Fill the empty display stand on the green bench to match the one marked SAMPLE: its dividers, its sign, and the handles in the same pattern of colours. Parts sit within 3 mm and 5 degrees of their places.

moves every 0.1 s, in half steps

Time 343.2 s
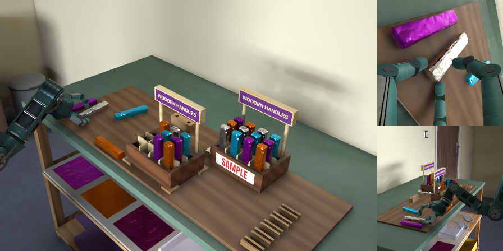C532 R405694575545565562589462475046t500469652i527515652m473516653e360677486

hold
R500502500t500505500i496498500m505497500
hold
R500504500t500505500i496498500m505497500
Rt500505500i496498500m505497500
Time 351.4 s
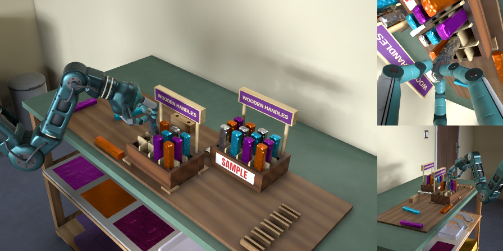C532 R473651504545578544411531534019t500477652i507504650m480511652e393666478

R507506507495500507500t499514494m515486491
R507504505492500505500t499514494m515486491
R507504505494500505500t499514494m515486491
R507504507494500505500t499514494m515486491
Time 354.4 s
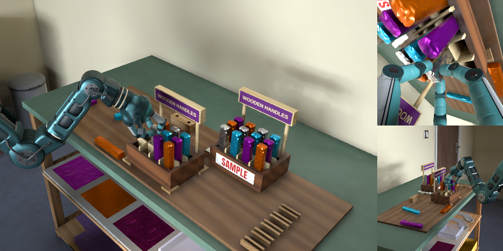C532 R476667508536587535408525531019t500477652i507504650m480511651e392666481

Rt499518491i493496497m519482487
Rt499519491i493496496m520482486
R500500500500500500500t499518491m520482486
Rt499518491i493496496m519482486
Rt499518491m519482486
Rt499518491m519482486
Rt499518491m519482486
Rt499518491m519482486
Rt499518491m519482486
Rt499518491m519482486
Rt499513494i495497497m515488491
Rt500504498i499499499m504496498
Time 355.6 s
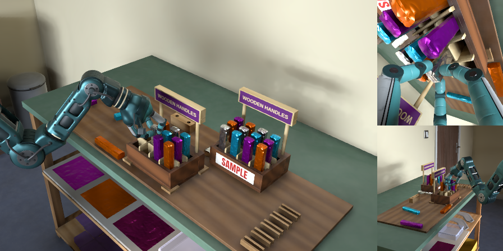C532 R476667508535587535408525531019t500477651i507504650m480511651e392666481

Rt500499500i501500500m499500500
Rt500499500i502501500
Rt500499500m499500500
hold
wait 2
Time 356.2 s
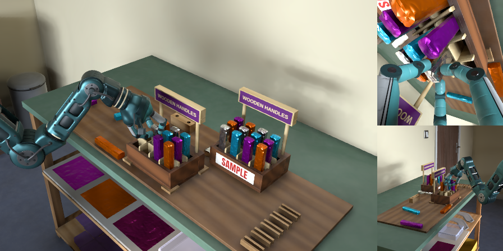C532 R476667508536587535408525531024t500474652i508505650m478513652e392666481

Rt500497499i503502500m498501499
Rt500494500i510506502m495503500
Rt500494500i515509502
Rt500498501m498501501
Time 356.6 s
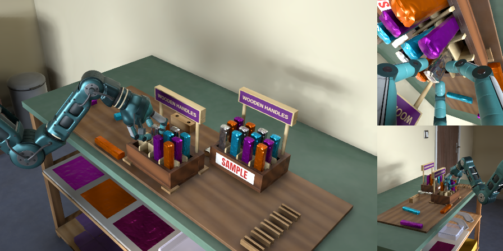C532 R476667508536587535408525531039t500469652i519511652m474515652e392666481

R500496500t500501501i508505501m501500501
R500494500t500503501
R500492500t500502500
R500490500
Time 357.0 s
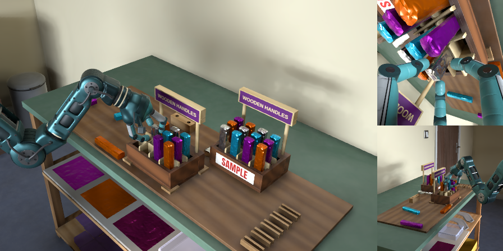C532 R476665508536587535408525531041t500471652i524514652m475515653e393665481

R500490500
R500488500
R500486500
R500482498
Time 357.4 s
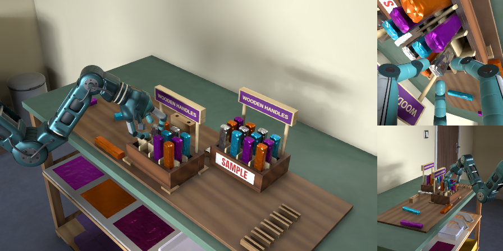C532 R476663508536587535408525531041t500471652i525514652m475515653e394664482

R495472494
R493466493
R495478494
hold
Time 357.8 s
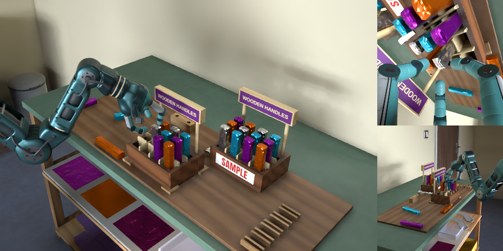C532 R475657507536587535408525531041t500471652i525514652m475515653e397663482

hold
hold
R485502514511506507500
R471502527526514513500
R458506541538520518500
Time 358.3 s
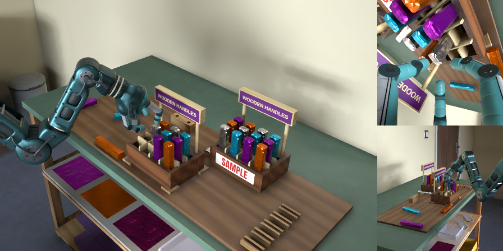C532 R472658510533585541409518538041t500471652i525514652m475515653e396663482

R451508548547524523500
R442512553552528530500
R438514557556530534500
R438518557557532538500
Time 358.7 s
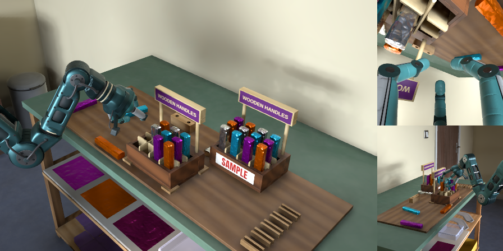C532 R460660522529570565419482556041t500471652i525514652m475515653e389667482

R436522557555534544500
R436522557552534547500
R436522555550536547500
R436524555548538547500
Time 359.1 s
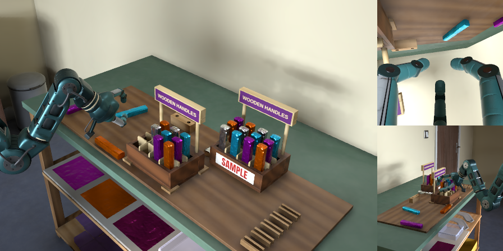C532 R448663533528553580444441558041t500471652i525514652m475515653e378672482

R434524558544540549500
R432522560542540552500
R430522560538542552500
R430524560534544553500
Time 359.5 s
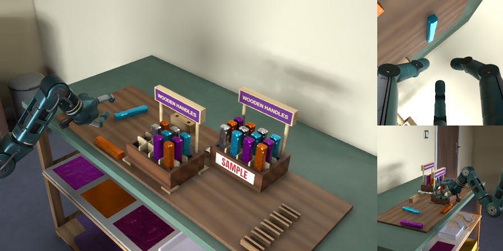C532 R431669548539536584494409542041t500471652i525514652m475515653e366676481

R428524562530544555500
R428522560527544557500
R426522561523546560500
R424522561517546561500
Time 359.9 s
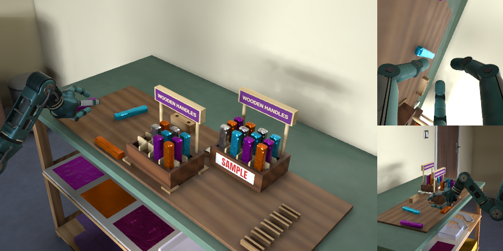C532 R416674561552539576543411516041t500471652i525514652m475515653e359677482

R425522563511546561500
R425522563507546562500
R426522561505544560500
R434520556506542554500
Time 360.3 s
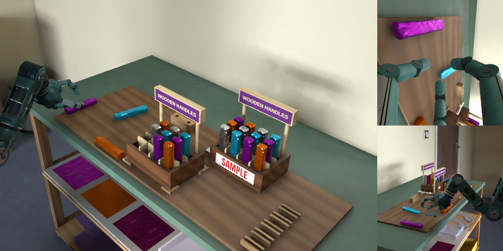C532 R399679574554559560578439490041t500471652i525514652m475515653e359675491

R441518549507538545500
R452516540506532536500
R465514528507524525500
R482508516506514515500
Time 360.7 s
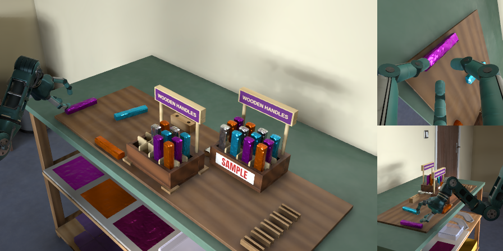C532 R388683583550571550586463466041t500471652i525514652m475515653e357674497

R494502505
R500498500
hold
R502502500t500498500i502501500m498501500
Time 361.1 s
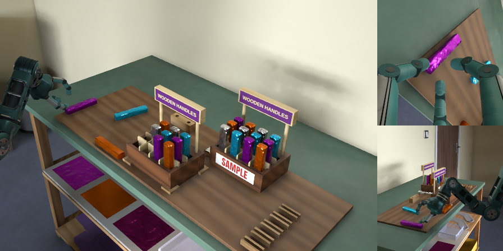C532 R387684583549572549587465464041t500471652i525514652m475515653e357674497

R506516503
R511530505t500498500i502501500
R511536505
R509536507
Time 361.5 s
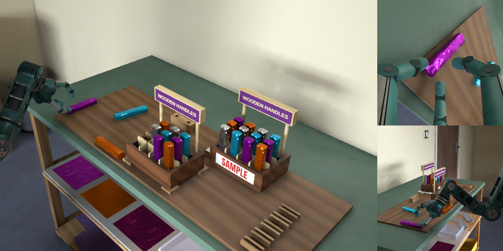C532 R389689584549572549587465464045t500469652i527515652m473516653e357674496

R507532505
R504524504
R502514502498500498500
hold
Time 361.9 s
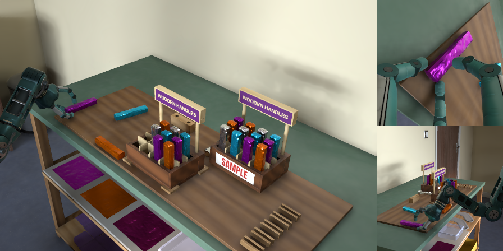C532 R390694585549572549587465465045t500469652i527515653m473515653e357675494

hold
Rt500502500i497499500m502499500
R500502500t500505500i496497500m504497500
hold
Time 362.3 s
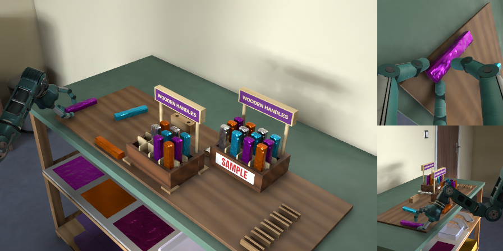C532 R390695585550572549587464465039t500472652i524514653m476514653e357675495

R500502500t500505500i496497500m504497500
Rt500499500i496497500m504497500
R502502500i496497500m504497500
Ri495497500m505497500
